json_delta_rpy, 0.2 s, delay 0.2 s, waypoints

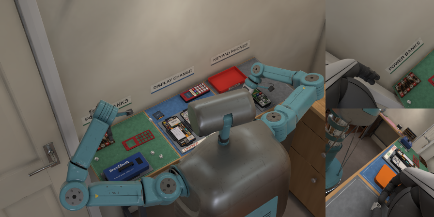R 397 -380 3, 0 5 -100, -5 100 5, 5, tips 18 33 107, 18 62 108, 7 43 74. L 413 299 324, 0 0 -100, -100 0 0, 96, tips 15 12 123, 21 -106 124, 4 -106 125. Base. Camera -590 612 1551, 58 -33 -74, -53 -84 -4

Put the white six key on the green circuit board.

{"right": {"position": {"x": 0.6, "y": -0.1, "z": 1.1}, "grip": 0.00, "thumb": {"thumb_x": 0.0, "thumb_y": 2.7, "thumb_z": -0.4}, "index": {"index_x": 0.6, "index_y": -6.4, "index_z": -1.9}, "middle": {"middle_x": 0.0, "middle_y": 0.1, "middle_z": -0.2}}, "left": {"position": {"x": 0.6, "y": -0.8, "z": 0.1}}, "base": {"forward": -0.2, "left": 0.0, "turn_left": 0.0}}
